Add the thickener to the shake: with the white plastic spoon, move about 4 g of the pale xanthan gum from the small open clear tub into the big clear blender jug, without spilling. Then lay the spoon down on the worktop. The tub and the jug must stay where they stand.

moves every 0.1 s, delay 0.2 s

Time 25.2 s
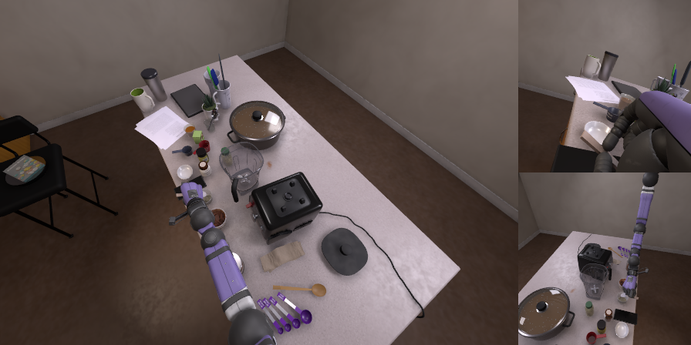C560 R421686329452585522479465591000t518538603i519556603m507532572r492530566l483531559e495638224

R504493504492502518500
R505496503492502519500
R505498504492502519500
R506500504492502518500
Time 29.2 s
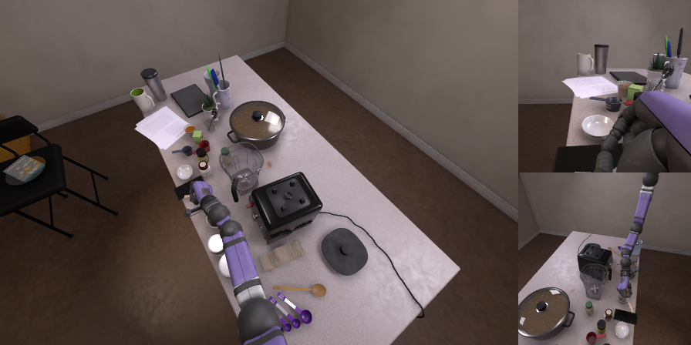C560 R426688332435575513489474596000t517540604i520552602m507533578r492530570l483531563e500636229

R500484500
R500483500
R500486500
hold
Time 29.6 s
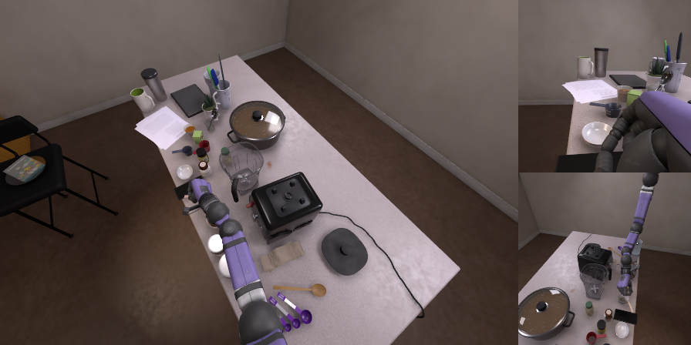C560 R426682331435575513489474596000t517540604i520552602m507533578r492530570l483531563e500637227

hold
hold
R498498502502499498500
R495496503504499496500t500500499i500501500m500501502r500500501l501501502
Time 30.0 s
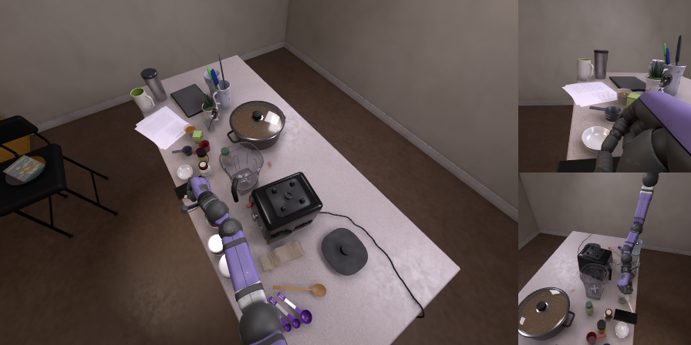C560 R426680331435575513489474596000t517540604i520552602m507533578r492530570l483531563e500637227

R491493505507499492500t500495500i499507502m500501503r500501503l500501505
R489491506510498489500t499490500i498513503m500503505l500501506
R488488508512498487500t500490502i498512503m499503505r499501503l499501506
R489487508513498485500m499501503r499501503l500500504
